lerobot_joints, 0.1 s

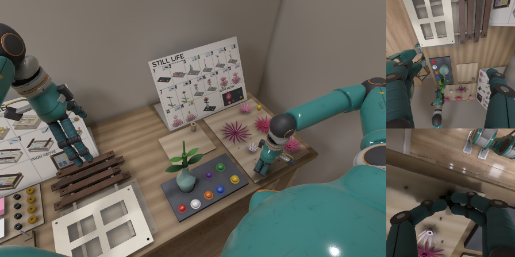R joints 73 76 -67 141 74 -82 -28, 313 -214 21, 0 0 -100, -35 94 0, 5, tips 0 -14 130, 12 9 130, -12 8 131. L joints 118 82 -69 88 -61 106 30, 477 291 343, -4 -19 -98, 98 -18 -1, 126, tips 0 75 145, 12 -74 147, -12 -74 147. Torso joints 435. Base. Camera 47 227 750, 58 -32 -75, -49 -87 -1
{"right_j1.pos": 72.6, "right_j2.pos": 76.0, "right_j3.pos": -67.4, "right_j4.pos": 140.9, "right_j5.pos": 74.2, "right_j6.pos": -81.7, "right_j7.pos": -27.6, "right_grip.pos": 4, "right_thumb_x.pos": 0.0, "right_thumb_y.pos": -14.2, "right_thumb_z.pos": 129.6, "right_index_x.pos": 11.5, "right_index_y.pos": 9.0, "right_index_z.pos": 130.1, "right_middle_x.pos": -11.5, "right_middle_y.pos": 7.6, "right_middle_z.pos": 131.2, "left_j1.pos": 117.6, "left_j2.pos": 82.0, "left_j3.pos": -68.6, "left_j4.pos": 87.9, "left_j5.pos": -61.2, "left_j6.pos": 106.0, "left_j7.pos": 29.9, "left_grip.pos": 100, "left_thumb_x.pos": 0.0, "left_thumb_y.pos": 75.1, "left_thumb_z.pos": 145.4, "left_index_x.pos": 11.5, "left_index_y.pos": -74.1, "left_index_z.pos": 146.5, "left_middle_x.pos": -11.5, "left_middle_y.pos": -74.1, "left_middle_z.pos": 146.5, "t1.pos": 435.5, "forward.pos": 0.0, "left.pos": 0.0, "turn_left.pos": 0.0}

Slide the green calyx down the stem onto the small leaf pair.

{"right_j1.pos": 73.6, "right_j2.pos": 76.6, "right_j3.pos": -66.6, "right_j4.pos": 141.4, "right_j5.pos": 75.9, "right_j6.pos": -82.3, "right_j7.pos": -27.6, "right_grip.pos": 2, "right_thumb_x.pos": 0.0, "right_thumb_y.pos": -12.9, "right_thumb_z.pos": 128.8, "right_index_x.pos": 11.5, "right_index_y.pos": 8.8, "right_index_z.pos": 129.9, "right_middle_x.pos": -11.5, "right_middle_y.pos": 5.5, "right_middle_z.pos": 129.6, "left_j1.pos": 117.6, "left_j2.pos": 82.0, "left_j3.pos": -68.6, "left_j4.pos": 87.9, "left_j5.pos": -61.2, "left_j6.pos": 106.0, "left_j7.pos": 29.9, "left_grip.pos": 100, "left_thumb_x.pos": 0.0, "left_thumb_y.pos": 75.1, "left_thumb_z.pos": 145.4, "left_index_x.pos": 11.5, "left_index_y.pos": -74.1, "left_index_z.pos": 146.5, "left_middle_x.pos": -11.5, "left_middle_y.pos": -74.1, "left_middle_z.pos": 146.5, "t1.pos": 435.5, "forward.pos": 0.0, "left.pos": 0.1, "turn_left.pos": 0.0}
